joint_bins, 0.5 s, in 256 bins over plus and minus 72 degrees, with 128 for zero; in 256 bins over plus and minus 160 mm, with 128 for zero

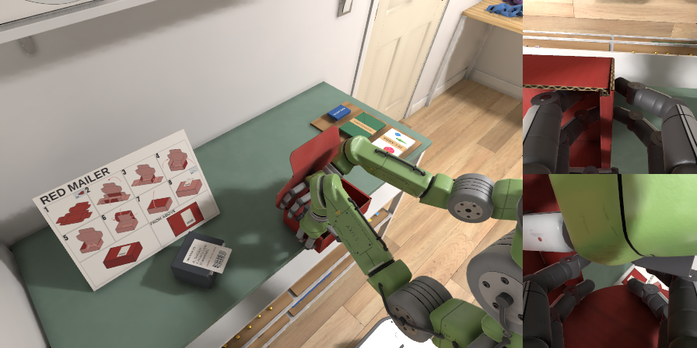R joints -18 0 48 50 74 -87 -47, 546 140 906, 14 80 -58, 1 59 81, 38, tips 18 -26 146, 18 28 146, -18 28 147, -18 -26 146. L joints -10 -23 64 63 43 -122 -36, 471 124 833, 9 -4 -100, -3 100 -4, 6, tips 18 10 144, 18 -12 144, -18 -12 145, -18 9 144. Torso joints 715. Base. Camera 149 587 1703, 52 -44 -73, -64 -76 0

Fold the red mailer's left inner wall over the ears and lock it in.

130 123 137 133 130 119 137 210 128 106 122 128 142 128 128 143 128 128 107 122 128 128 127 128 127 129 128 0 128 120 124 128 140 122 128 140 120 128 117 121 128 128 128 128
